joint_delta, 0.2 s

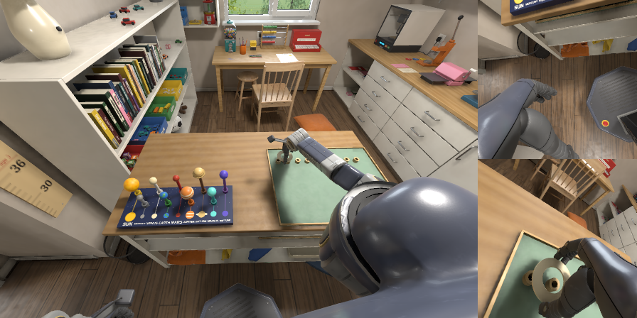R joints 67 57 -84 60 33 -49 44, 554 -524 65, 0 0 -100, 79 -62 0, 73, tips 15 1 124, 24 89 125, 6 89 125, -10 40 61, -21 39 55. L joints 10 -25 0 140 0 -110 0, 187 213 136, -52 -9 -85, -84 -14 53, 96, tips 15 12 123, 21 -106 124, 4 -106 125, -13 -107 122, -28 -104 102. Torso joints 648. Base. Head -26 48. Camera 103 -37 727, 60 -30 -74, -45 -90 0

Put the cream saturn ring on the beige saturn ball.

R506511507520509477494485t500508500i500496500m500496499r500501498l500501498 L500498500498500504500500 T501 B500500500 E500500
